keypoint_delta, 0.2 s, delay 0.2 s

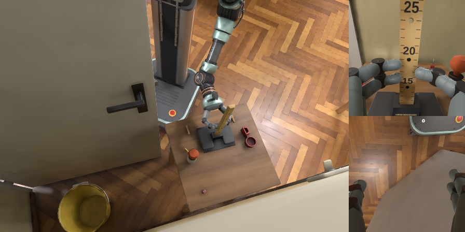R -377 1092 645, 0 100 0, 92 0 -40, 126, tips 0 -75 146, 12 74 147, -12 74 147. L 213 1021 363, 25 -1 -97, -97 1 -25, 18, tips 0 20 130, 12 -16 131, -12 -15 131. Base. Camera 1141, 2 93 37, 100 -2 0

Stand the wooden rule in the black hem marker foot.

R500500500500500500500500500 L500503501514500503486500496t500489493i500507496m500508496 B500500500
